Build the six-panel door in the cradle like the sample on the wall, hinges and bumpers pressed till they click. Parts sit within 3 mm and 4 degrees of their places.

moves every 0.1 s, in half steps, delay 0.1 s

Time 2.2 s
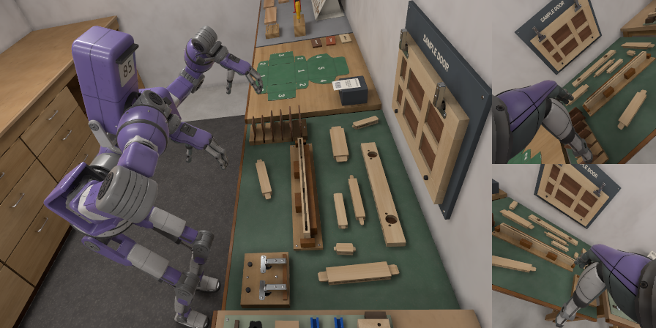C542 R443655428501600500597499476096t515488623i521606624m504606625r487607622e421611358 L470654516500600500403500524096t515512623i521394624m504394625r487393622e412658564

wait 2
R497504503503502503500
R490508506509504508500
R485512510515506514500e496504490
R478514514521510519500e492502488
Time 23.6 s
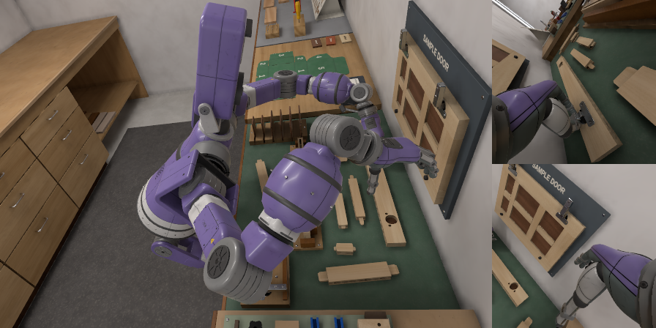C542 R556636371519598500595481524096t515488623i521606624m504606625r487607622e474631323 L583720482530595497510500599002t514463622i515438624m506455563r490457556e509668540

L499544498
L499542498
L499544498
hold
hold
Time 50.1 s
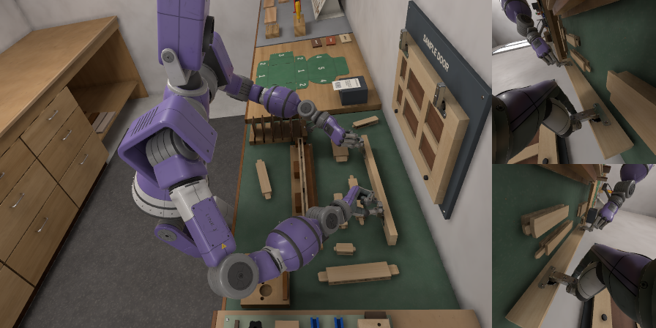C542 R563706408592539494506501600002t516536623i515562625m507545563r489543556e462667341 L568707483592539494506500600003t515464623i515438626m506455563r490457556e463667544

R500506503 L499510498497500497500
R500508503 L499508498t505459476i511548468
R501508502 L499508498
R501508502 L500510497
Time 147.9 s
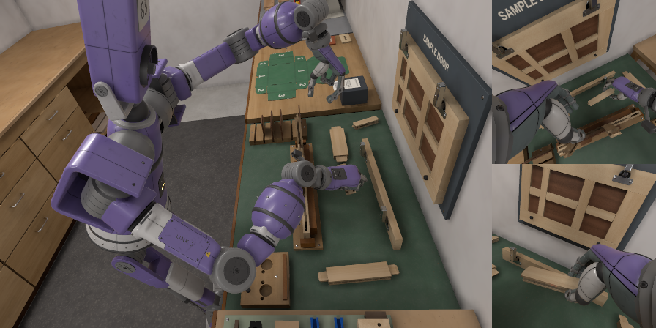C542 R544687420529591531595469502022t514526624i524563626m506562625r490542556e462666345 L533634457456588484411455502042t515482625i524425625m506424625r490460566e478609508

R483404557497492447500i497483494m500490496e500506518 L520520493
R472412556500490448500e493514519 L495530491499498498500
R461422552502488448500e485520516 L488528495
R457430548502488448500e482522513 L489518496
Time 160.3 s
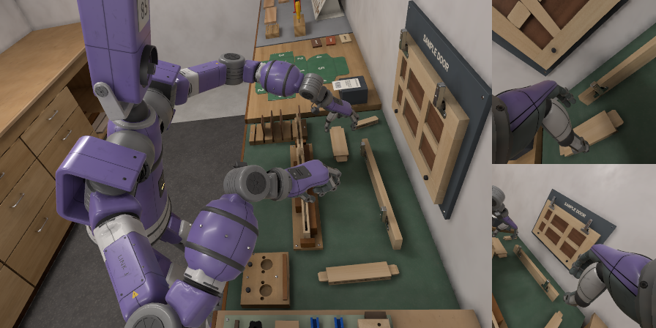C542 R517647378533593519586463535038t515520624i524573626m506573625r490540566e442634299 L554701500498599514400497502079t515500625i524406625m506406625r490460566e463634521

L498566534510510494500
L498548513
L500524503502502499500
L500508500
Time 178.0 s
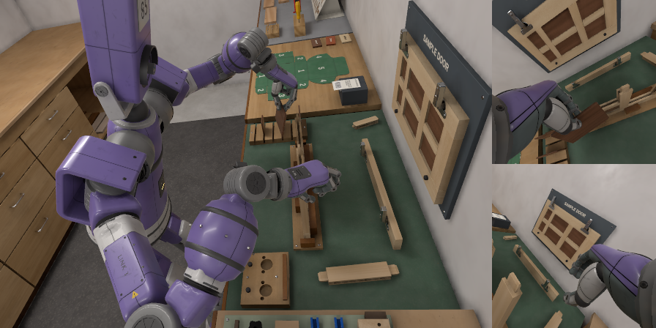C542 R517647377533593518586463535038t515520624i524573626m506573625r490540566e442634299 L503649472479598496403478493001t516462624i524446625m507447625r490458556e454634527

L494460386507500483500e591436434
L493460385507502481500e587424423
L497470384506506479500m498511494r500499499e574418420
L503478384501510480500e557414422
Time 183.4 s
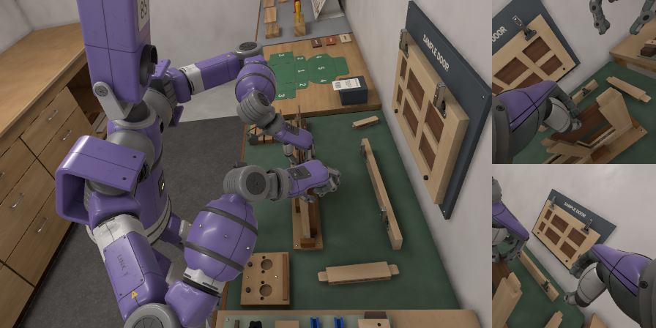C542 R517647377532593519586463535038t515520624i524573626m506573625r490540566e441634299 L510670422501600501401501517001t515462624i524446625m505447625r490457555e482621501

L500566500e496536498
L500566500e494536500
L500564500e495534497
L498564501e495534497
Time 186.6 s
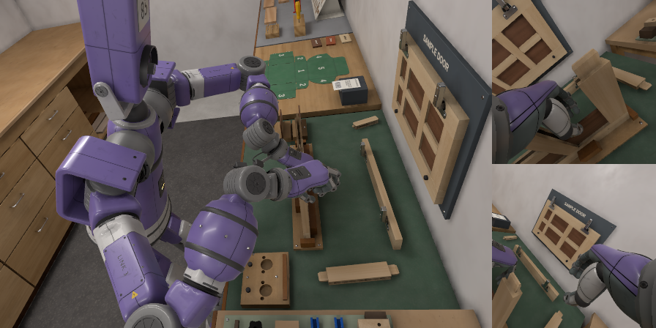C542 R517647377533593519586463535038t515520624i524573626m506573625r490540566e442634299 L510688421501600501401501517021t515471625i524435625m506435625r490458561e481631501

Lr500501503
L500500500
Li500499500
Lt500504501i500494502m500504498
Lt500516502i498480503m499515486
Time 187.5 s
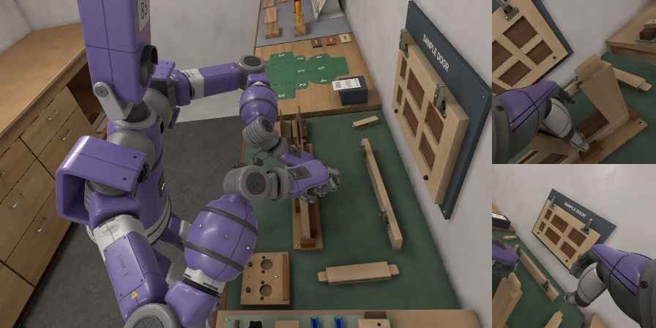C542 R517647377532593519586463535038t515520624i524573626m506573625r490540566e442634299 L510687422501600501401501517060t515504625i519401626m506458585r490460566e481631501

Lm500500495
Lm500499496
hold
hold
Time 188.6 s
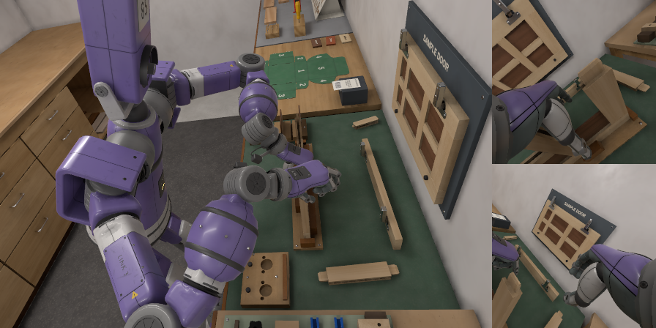C542 R517647377532593519586463535038t515520624i524573626m506573625r490540566e442634299 L510683422501600501402501520063t515505624i515398625m506457575r490460566e480629502

L486398499498532501500t500491490i500511494e488440529
L479394491498540504500t501489484i500512487e487440527
L472412482497548505500t501491486i501511483e487452519
L463434476495552504500t501489491i501510488
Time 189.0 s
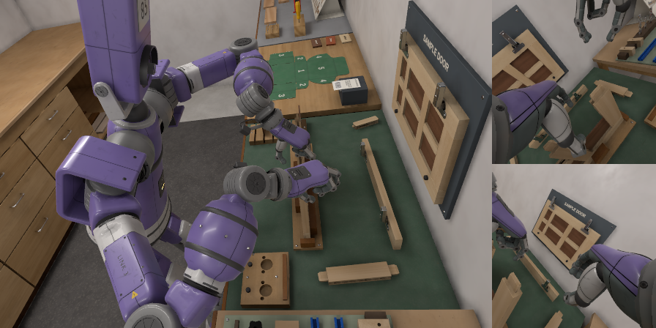C542 R517647377532593519586463535038t515520624i524573626m506573625r490540566e442634299 L506659421499600499411500546035t516487612i515418616m506457575r490460566e478613509

L460462469495552504500t501489497i502510495
L459488464497552505500i501510499
L453510458497552505500t500498500i501505500
L451528455495552504500i500504500
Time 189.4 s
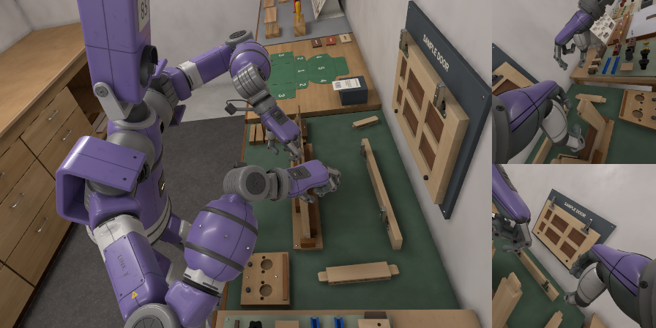C542 R517647377532593518586463535038t515520624i524573626m506573625r490540566e442634299 L497653413496600498436499577017t517476607i517431608m506457575r490460566e478613508

L448546452495552504500t500501500
L450560451496552501500t500498500e518534469
L449572447496554501500t500500499
L449580447496552501500t500497499i501503499m500500499r500500499
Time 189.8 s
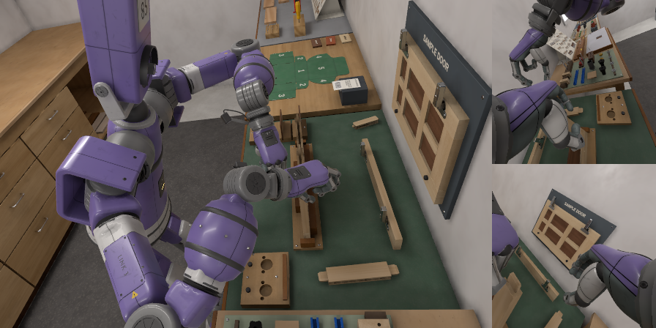C542 R517647377533593518586463535038t515520624i524573626m506573625r490540566e442634299 L487662404493600497466500594017t517476607i517433608m506457574r490460566e481618504

L450588448496552501500t500498500i500500499m500499500r500500501
L451590450496550498500t500498500i500502499m500500499r499500500
L451596450496550495500i499499500m500500501r500500501e515554437
L455594451498550494500i500499501
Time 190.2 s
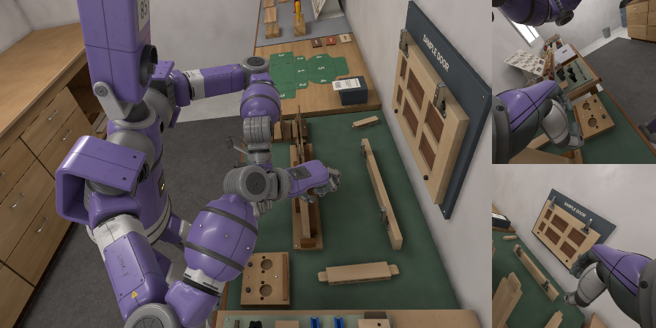C542 R517647377532593518586463535038t515520624i524573626m506573625r490540566e442634299 L476680393491600498505503600014t517474606i517434607m506456574r490460566e485630492

L457596453499550493500
L459594456501548492500
L466590463501542492500
L476582473501534492500
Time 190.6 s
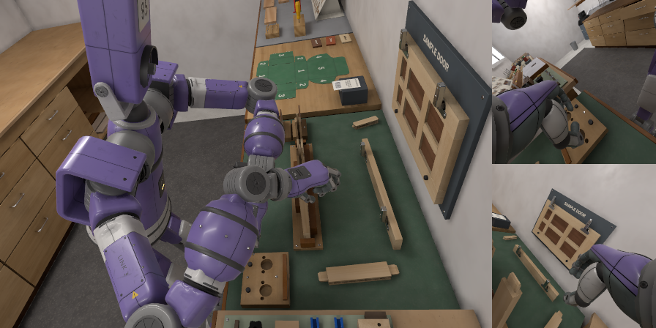C542 R517647377532593518586463535038t515520624i524573626m506573625r490540566e442634299 L465704381496600500545502589014t517474606i517433608m506457575r490460566e486644472

L488560486500520494500
L495542497e493516485
L500522500e497506497
L500506500499500498500
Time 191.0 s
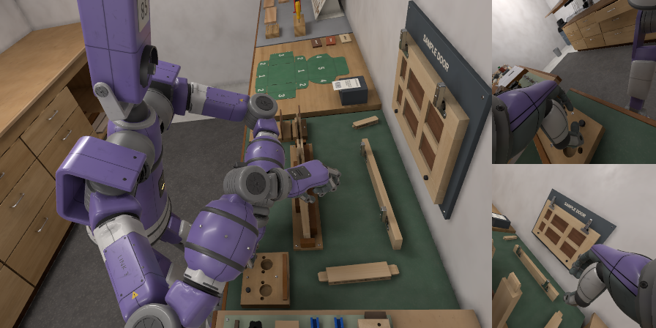C542 R517647377532593519586463535038t515520624i524573626m506573625r490540566e442634299 L463715379499600501556500583014t517474606i517433608m506457575r490460566e485649468

hold
hold
L500500500
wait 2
L500510500
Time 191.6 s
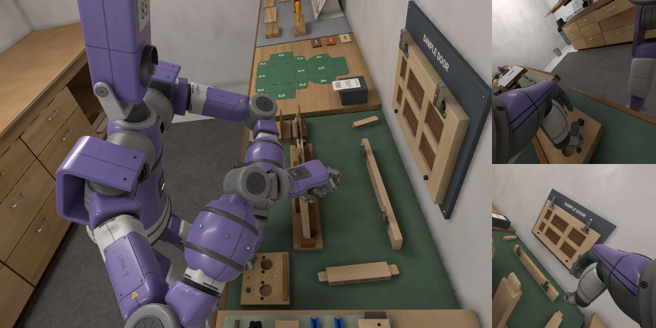C542 R517647377532593519586463535038t515520624i524573626m506573625r490540566e442634299 L463716379500600500556500583014t517474606i517433608m506457575r490460566e485649468

L500520500
L500524500
L502524499
L500524500
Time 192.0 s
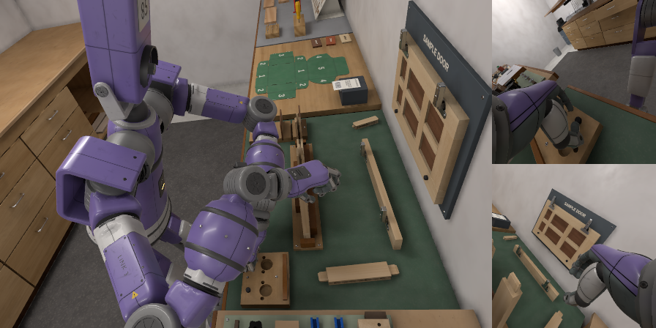C542 R517647377532593519586463535038t515520624i524573626m506573625r490540566e442634299 L463720379500600500556500583014t517474606i517433608m506457575r490460566e484651467

L500520500
hold
hold
hold
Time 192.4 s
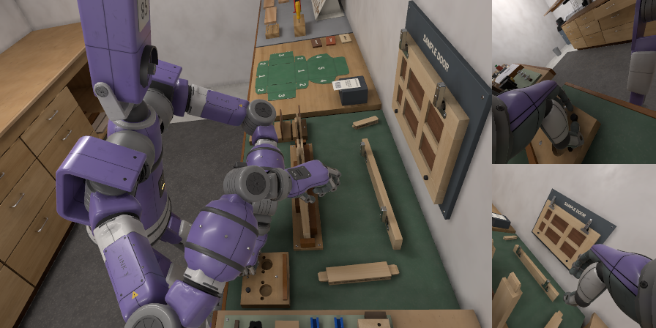C542 R517647377532593519586463535038t515520624i524573626m506573625r490540566e442634299 L463724378500600500556500583014t517474606i517433608m506457575r490460566e483653467

Lt501495500i501505500
hold
Li500505500
Lt500498500i500505500
Li500505500
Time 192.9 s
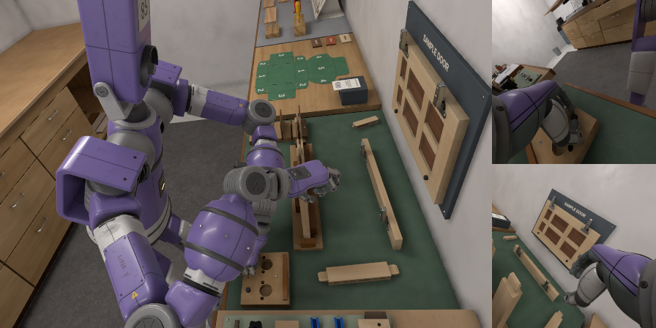C542 R517647377532593519586463535038t515520624i524573626m506573625r490540566e442634299 L463724379500600500556500583007t518469606i518438608m506457575r490460566e483653467

Lt500498500i501505500
Lt500497500i501505500
Lt500499500i500501499
Lt500499499i500502498m500500499r500500499
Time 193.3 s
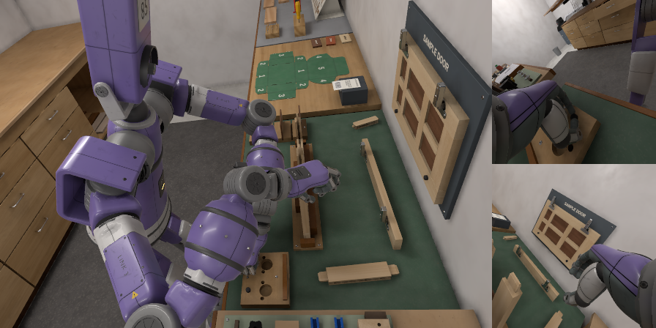C542 R517647377532593519586463535038t515520624i524573626m506573625r490540566e442634299 L463723378500600500556500583003t517467607i519443609m506457575r490460566e483653467

Lt501496498i501504497m500500497r500500497
Lt501495497i501506497
Lm500500497r500500497
Lt500494498i501507497m500500497r500500497
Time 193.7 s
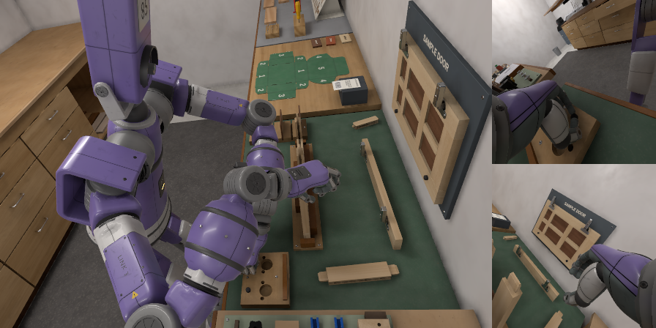C542 R517647377532593519586463535038t515520624i524573626m506573625r490540566e442634299 L463724379500600500556500583002t518467606i519442608m506457572r490460564e483653467

Lt500495498m500500497r500500497
Lm500500497r500500497
Lm500500497r500500497
hold
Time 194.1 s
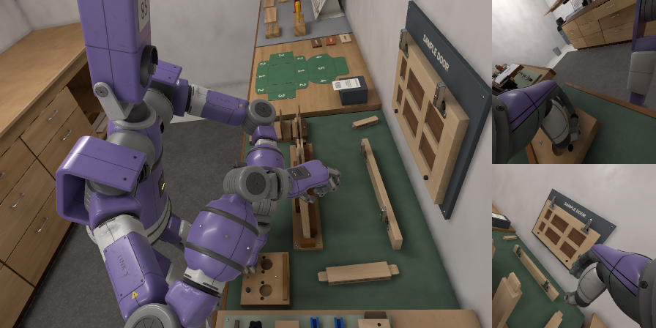C542 R517647377532593519586463535038t515520624i524573626m506573625r490540566e442634299 L463724379500600500556500583002t518466606i519443608m506456569r490460560e483653467

L500502500m500500497r500499498
hold
L500500500m500500497r500499498
L500498500
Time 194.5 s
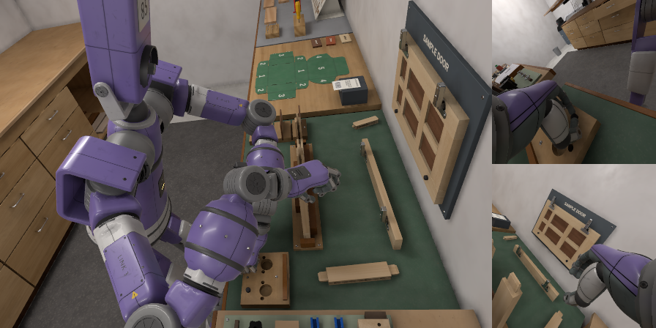C542 R517647377532593519586463535038t515520624i524573626m506573625r490540566e442634299 L463724378500600500556500583002t518466606i519443608m506456565r490459557e483653467

L500494500
L500492500m500499499r499498499
L500490500
L500488500
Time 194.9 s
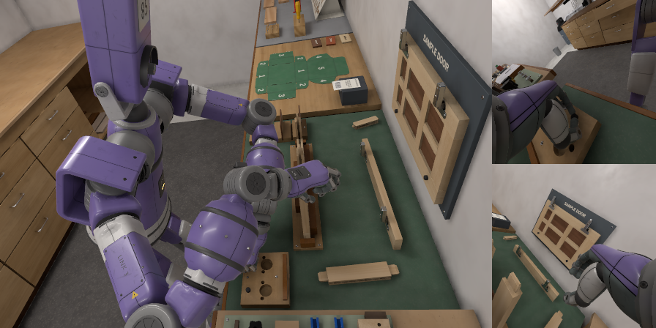C542 R517647377532593519586463535038t515520624i524573626m506573625r490540566e442634299 L463722379500600500556500583002t518466606i519443608m506456563r489457556e483652467

L500486500
L500480500
L500482500
hold
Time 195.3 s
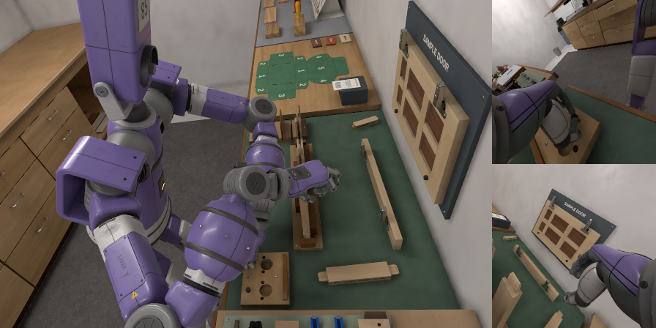C542 R517647377532593519586463535038t515520624i524573626m506573625r490540566e442634299 L463719379500600500556500583003t518466606i519443608m506455563r489457555e484651468

hold
hold
L502484499
L503466503497500497500e511474506
L514456522494502484500e515462529
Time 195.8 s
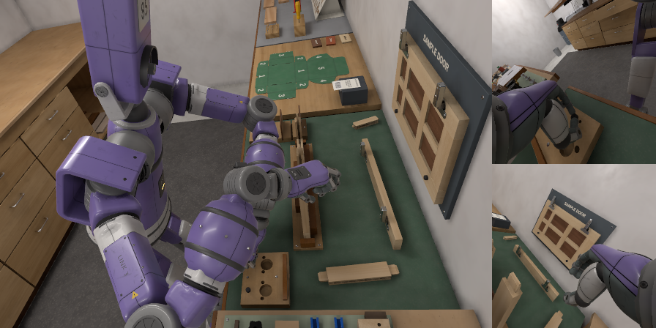C542 R517647377532593519586463535038t515520624i524573626m506573625r490540566e442634299 L463717378500600500556500583003t518466606i519443608m506455563r489457555e484650468

L525456542492504470500
L537466558492504460500
L548480567492504454500
L550494568492504451500
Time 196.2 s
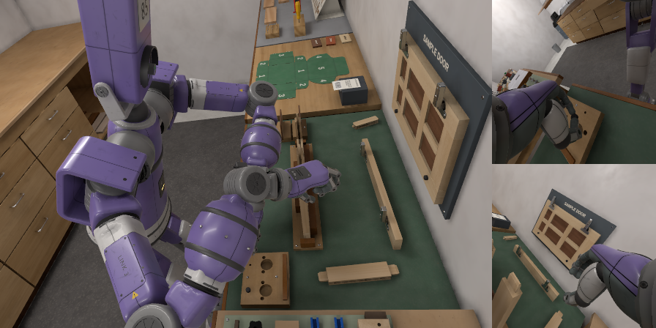C542 R517647377533593519586463535038t515520624i524573626m506573625r490540566e442634299 L469708386520598495557493582003t518466606i519443608m506455563r489457555e486641478

L548504562494504450500
L546512553497504450500
L543516547498502449500
L538518541498500449500
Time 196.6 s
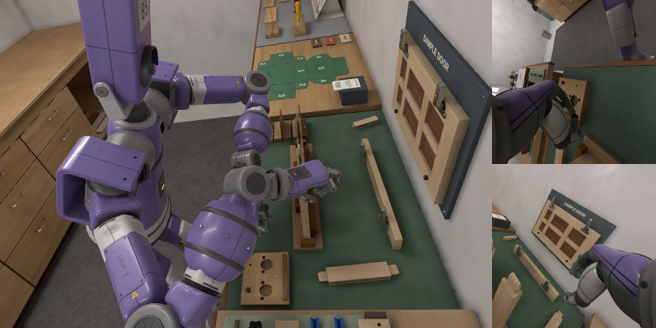C542 R517647377532593519586463535038t515520624i524573626m506573625r490540566e442634299 L481708400554583489554476581003t518466606i519443608m506455563r489457555e481642494

L534520537500498448500
L530522529500498448500
L529522525500498448500
L527522522501496449500
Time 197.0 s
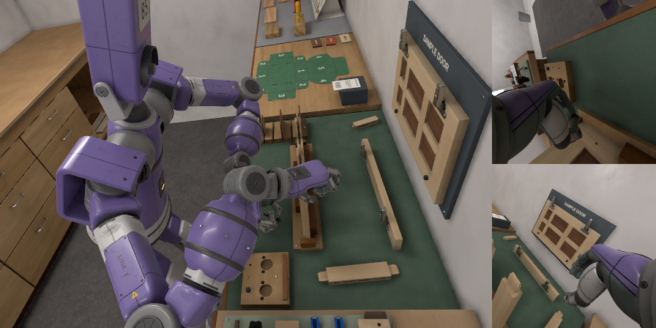C542 R517647377532593519586463535038t515520624i524573626m506573625r490540566e442634299 L490711408582557489540458581003t518466606i519443608m506455563r489457555e472651502

L526522517501496449500e460546503
L523520512499496453500e466540495
L522520507500498460500
L525522505502498475500
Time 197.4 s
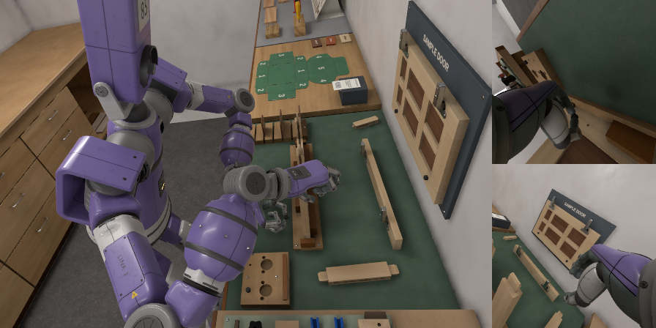C542 R517647377533593519586463535038t515520624i524573626m506573625r490540566e441634299 L497715412598520492518446582003t518466606i519443608m506455563r489457555e462662502

L526518499501498489500
L517512498500500494500
hold
hold
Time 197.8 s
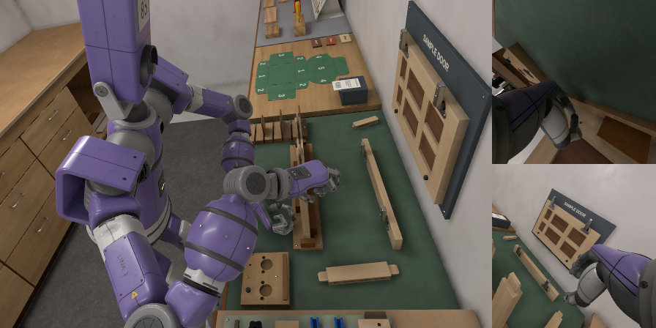C542 R517647377532593519586463535038t515520624i524573626m506573625r490540566e442634299 L501718412599511493512444582003t518466606i519443608m506455563r489457555e461664501

hold
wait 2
L504498499
L509498498498500501500
L511500498
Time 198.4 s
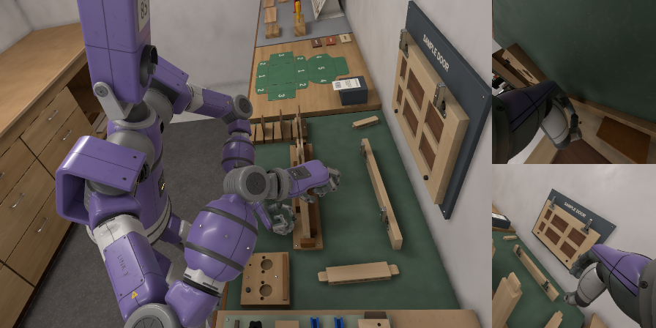C542 R517647377532593519586463535038t515520624i524573626m506573625r490540566e442634299 L501718412599511492512444582003t518466606i519443608m506455563r489457555e461664501

L511500498
L511500498
L510500499
L510500499
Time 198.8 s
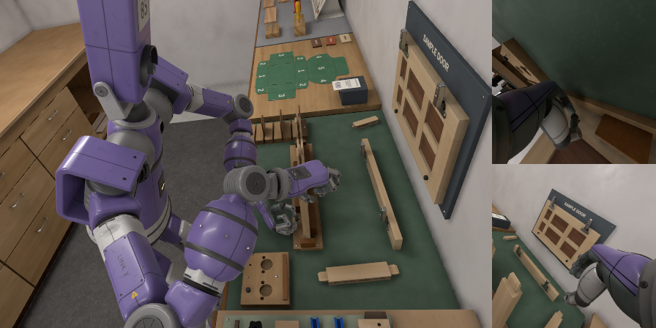C542 R517647377532593519586463535038t515520624i524573626m506573625r490540566e442634299 L504718412599511492513445582003t518466606i519443608m506455563r489457555e462663500

L508498501
L507498499
L506500500
hold
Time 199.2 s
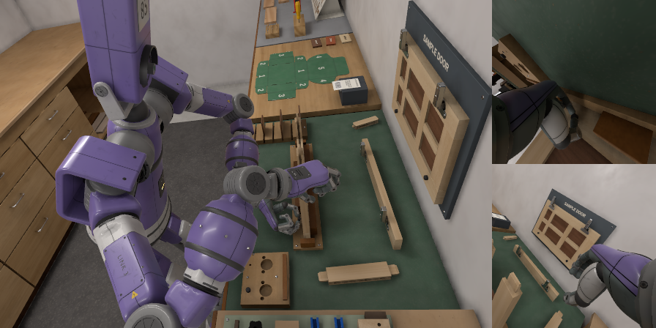C542 R517647377532593519586463535038t515520624i524573626m506573625r490540566e442634299 L505717412599511492513445582003t518466606i519443608m506455563r489457555e463663500

L503500500
hold
L502500499
L503500500
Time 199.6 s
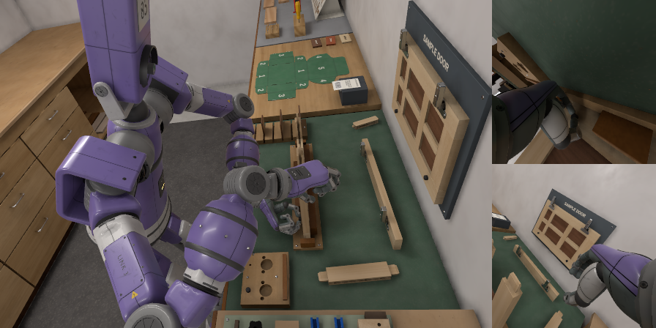C542 R517647377532593519586463535038t515520624i524573626m506573625r490540566e442634299 L506717412599511492513445582003t518466606i519443608m506455563r489457555e463663500

L503500500
L503500500
L503500500
L504500499
